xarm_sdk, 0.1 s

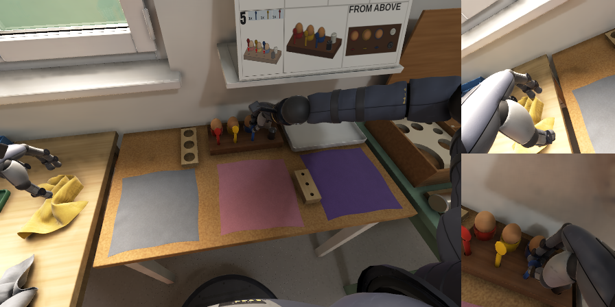R 616 -184 103, 12 27 -96, 99 -6 11, 2, tips 15 36 125, 24 53 126, 7 53 126, -10 43 55, -22 42 51. L 430 350 213, 3 -17 -98, -98 -17 0, 65, tips 15 -7 124, 24 -87 125, 6 -87 125, -10 -40 66, -21 -39 59. Base. Head -10 52. Camera 124 -13 609, 61 -11 -79, -17 -98 0
right.set_servo_cartesian([615.6, -184.2, 103.4, 173.6, -15.8, 88.4])
right.set_gripper_position(19)
right.move_thumb(15.1, 35.9, 124.5)
right.move_index(24.0, 52.9, 126.2)
right.move_middle(6.5, 53.2, 125.8)
right.move_ring(-9.8, 43.4, 55.4)
right.move_little(-22.1, 41.7, 50.7)
left.set_servo_cartesian([429.5, 350.1, 212.9, -180.0, -10.1, -80.0])
left.set_gripper_position(578)
left.move_thumb(15.2, -6.6, 124.4)
left.move_index(23.5, -86.9, 125.3)
left.move_middle(5.9, -86.8, 125.3)
left.move_ring(-9.8, -40.0, 65.8)
left.move_little(-21.0, -38.7, 59.3)
base.move(0.0, 0.0, 0.0)
head.move(-10.0, 52.0)

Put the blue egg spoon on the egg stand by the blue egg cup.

right.set_servo_cartesian([615.6, -184.3, 102.9, 173.6, -15.8, 88.4])
right.set_gripper_position(45)
right.move_thumb(15.2, 34.3, 124.5)
right.move_index(23.9, 55.5, 126.2)
right.move_middle(6.6, 55.7, 125.8)
right.move_ring(-9.9, 43.7, 55.3)
right.move_little(-21.7, 41.7, 50.7)
left.set_servo_cartesian([429.4, 350.1, 212.6, -180.0, -10.1, -80.0])
left.set_gripper_position(581)
left.move_thumb(15.3, -5.9, 124.7)
left.move_index(23.5, -86.6, 125.2)
left.move_middle(5.9, -86.9, 125.4)
left.move_ring(-9.9, -40.1, 65.8)
left.move_little(-20.7, -38.7, 59.3)
